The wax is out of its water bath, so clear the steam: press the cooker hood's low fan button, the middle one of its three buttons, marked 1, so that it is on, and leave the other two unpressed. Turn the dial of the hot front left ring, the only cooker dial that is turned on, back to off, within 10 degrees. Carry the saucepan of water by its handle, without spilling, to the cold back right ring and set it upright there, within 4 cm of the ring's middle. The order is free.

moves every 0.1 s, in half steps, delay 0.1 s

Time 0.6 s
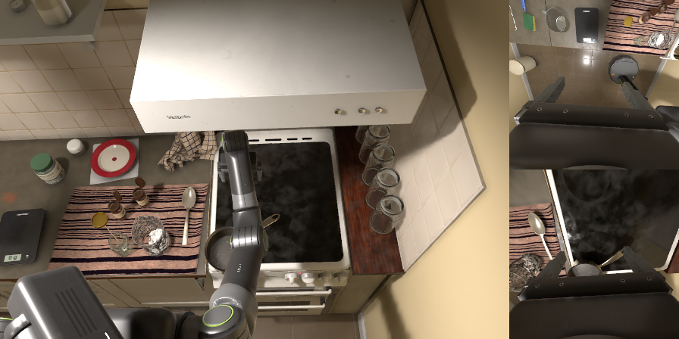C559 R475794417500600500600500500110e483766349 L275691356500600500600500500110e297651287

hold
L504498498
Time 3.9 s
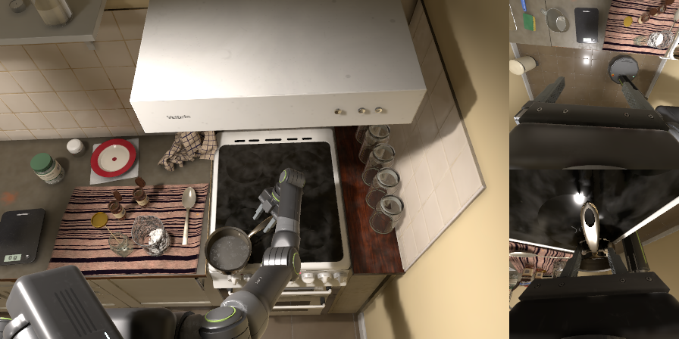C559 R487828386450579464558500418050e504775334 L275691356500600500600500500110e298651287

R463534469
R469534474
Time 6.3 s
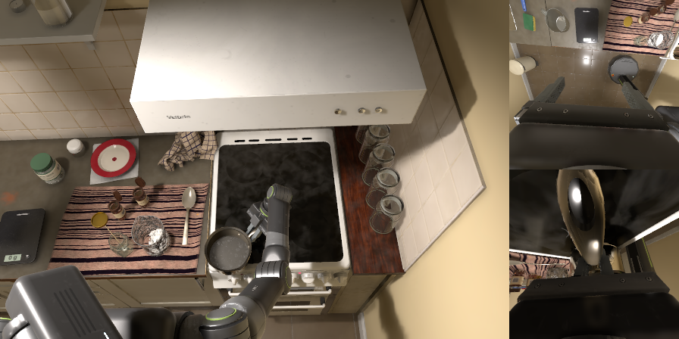C559 R478838381450579464558500418017e499782328 L275691356500600500600500500110e298650287

hold
hold
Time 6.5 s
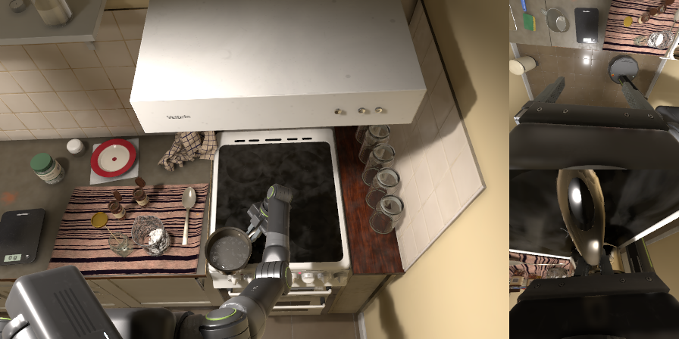C559 R478838380450579464558499418017e499782328 L275691356500600500600500500110e298650287

R504494498500502503500
R507488498500506503500
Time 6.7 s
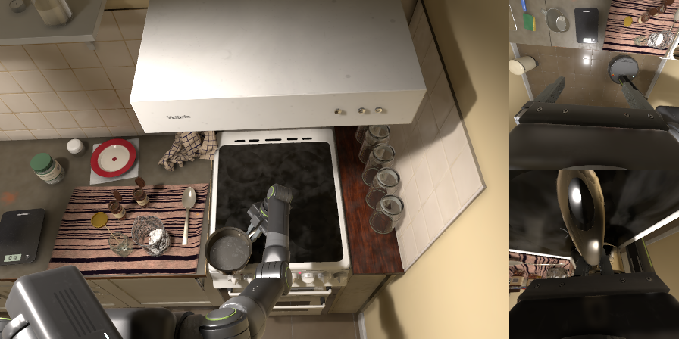C559 R479838380450579464557499418017e499782328 L275691356500600500600500500110e298650287

R510480501500508503500
R510476501496508505500
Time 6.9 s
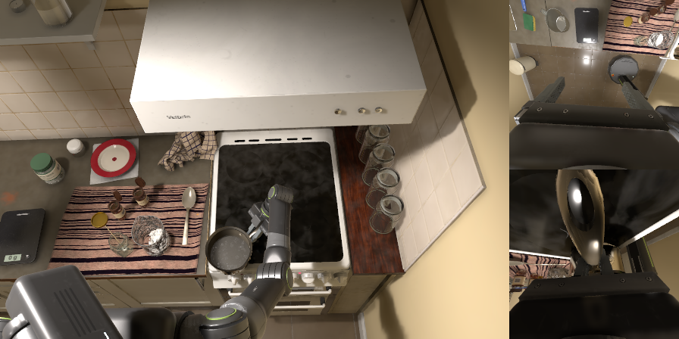C559 R479837381449579467555500416017e501782326 L275691356500600500600500500110e298651287

R513474500495510506500
R512478502496510507500
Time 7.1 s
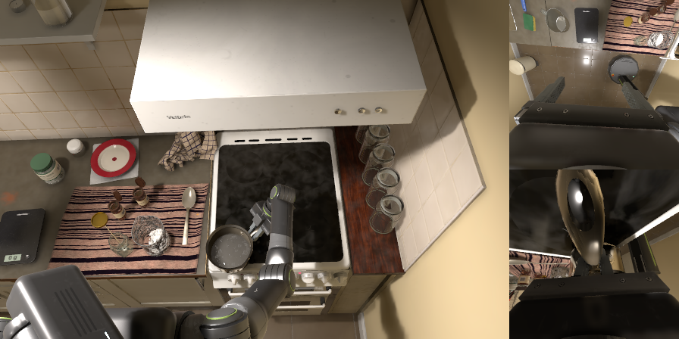C559 R481835381447578467552499415017e503782326 L275691356500600500600500500110e298651287

hold
hold
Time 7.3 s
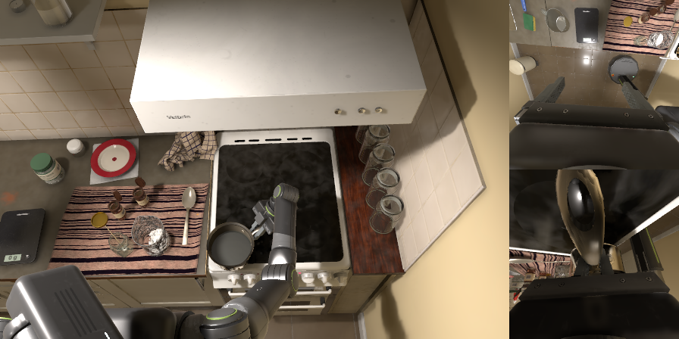C559 R482834381445578469549500413017e504781326 L275691356500600500600500500110e298651287

R500494497
hold
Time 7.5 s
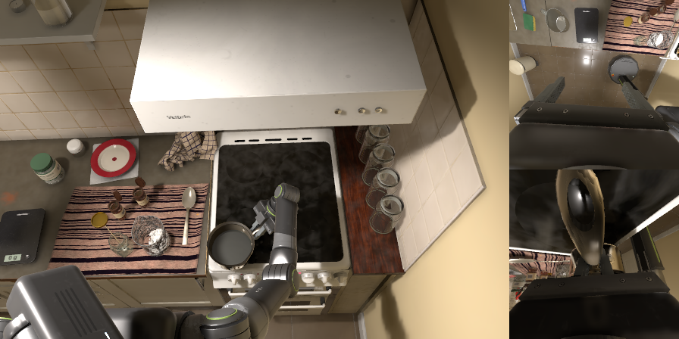C559 R482834382445578469549500413017e504781326 L275691356500600500600500500110e298651287

hold
hold
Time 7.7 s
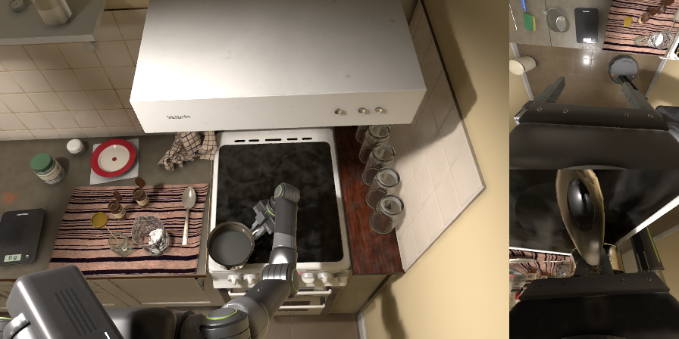C559 R482833382445578469549500413017e504781326 L275691356500600500600500500110e298651287

hold
R498494496
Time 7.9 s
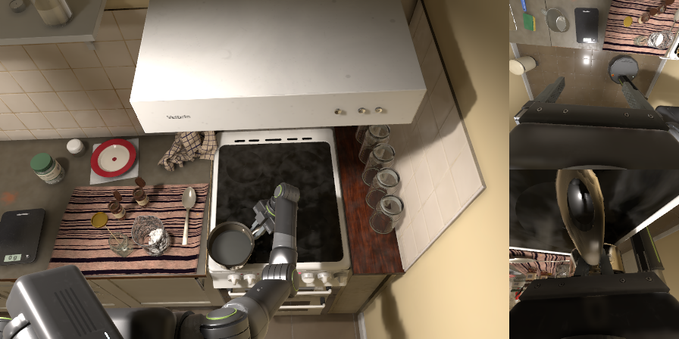C559 R482833382445578469549500413017e504781326 L275691356500600500600500500110e298651287

hold
hold
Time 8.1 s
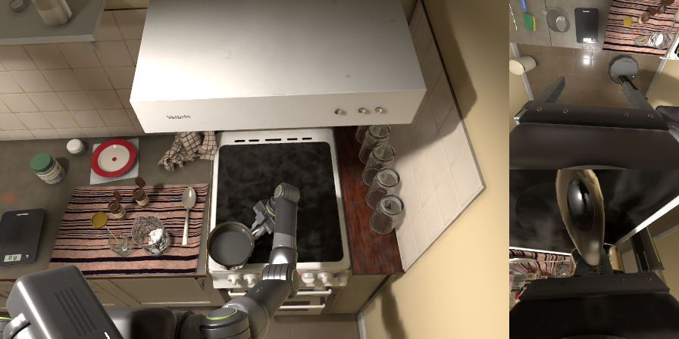C559 R482833382445578469549500413017e504782326 L275691356500600500600500500110e298651287

hold
R509490502497506503500
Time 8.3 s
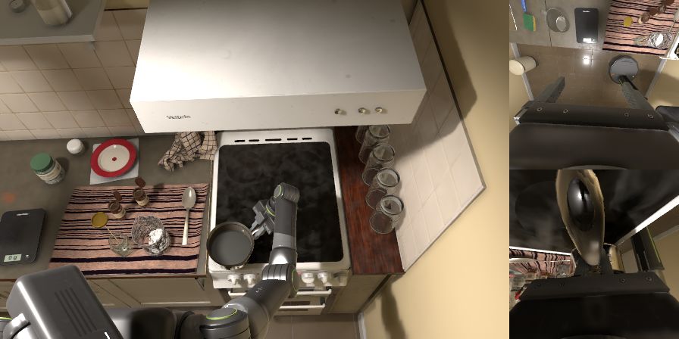C559 R482833382445578469549500413017e504782326 L275691356500600500600500500110e298651287

R518484507497512503500
R527484512500516503500
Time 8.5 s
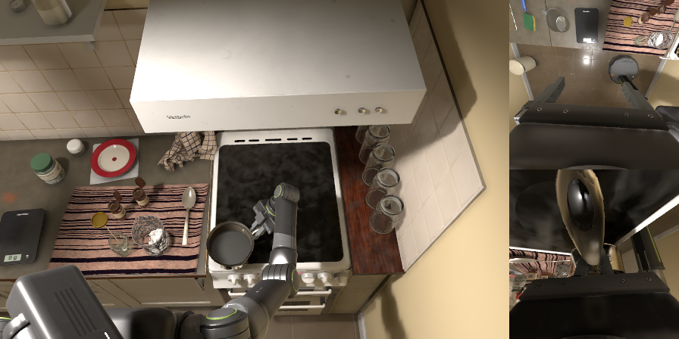C559 R483833382444578471546499411017e505781326 L275691356500600500600500500110e298651287

R534488516499520502500
R539492519497524503500
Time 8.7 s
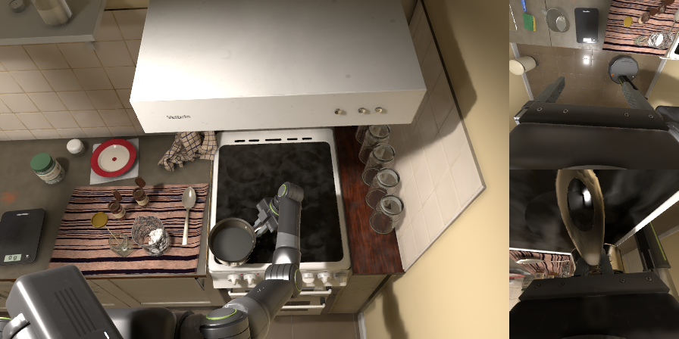C559 R486832384443578475540500408017e508780325 L275691356500600500600500500110e298651287

R542492525499528504500
R546494526499530502500
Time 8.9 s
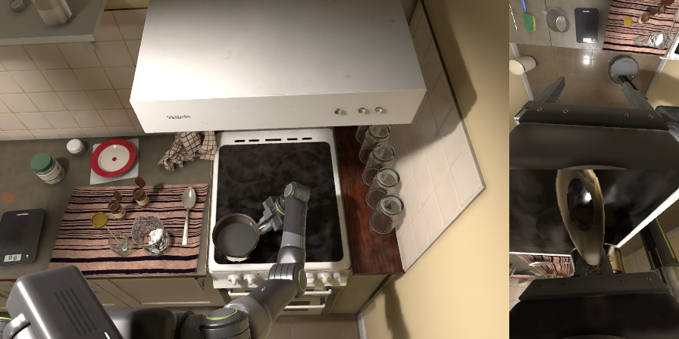C559 R490831387440578481530499405017e511778326 L275691356500600500600500500110e298651287

R548494527499532502500
R546494526499534504500
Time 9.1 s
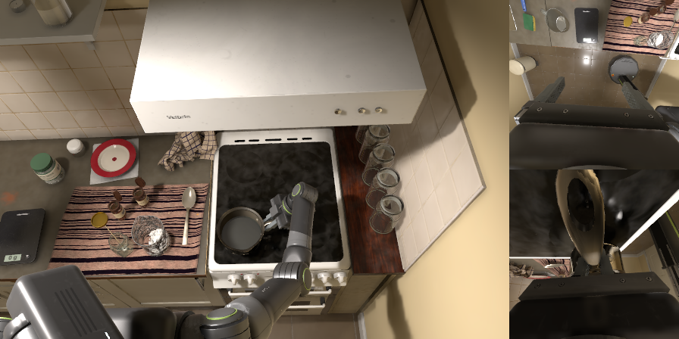C559 R495831390439578488518499402017e514776326 L275691356500600500600500500110e298651287

R543494526499534504500
R543494526499534502500
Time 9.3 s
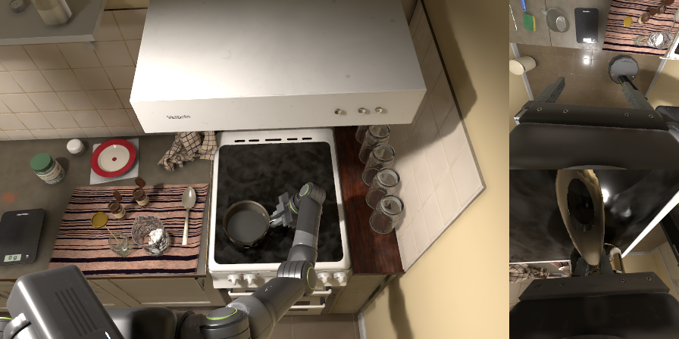C559 R501832394437578497504499400017e517774326 L275691356500600500600500500110e298651287

R542494525500534503500
R541494526500534503500
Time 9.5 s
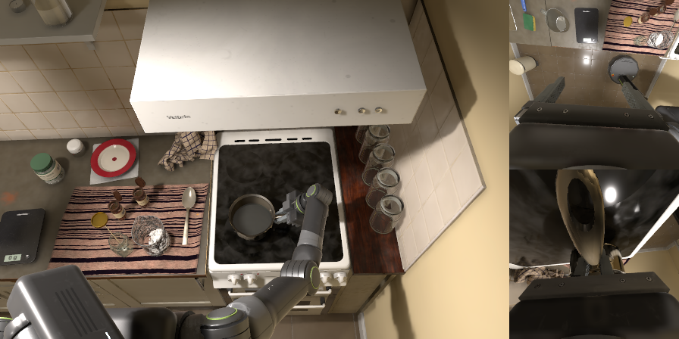C559 R505831398438578505490498401017e519773325 L275691356500600500600500500110e298651287

R541494526500534503500
R538492529500534503500
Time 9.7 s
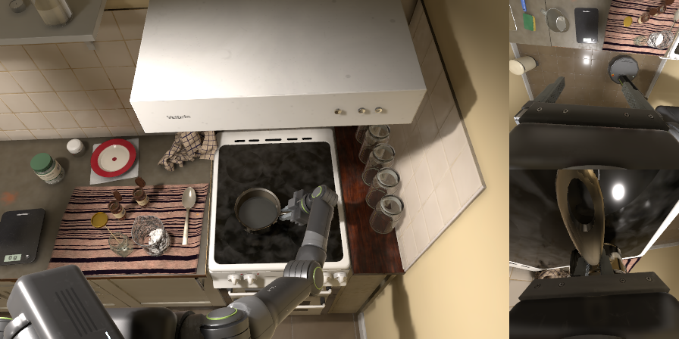C559 R510832401440579513476498403017e520772325 L276691356500600500600500500110e298651287

R537494528500534503500
R535492530502534504500
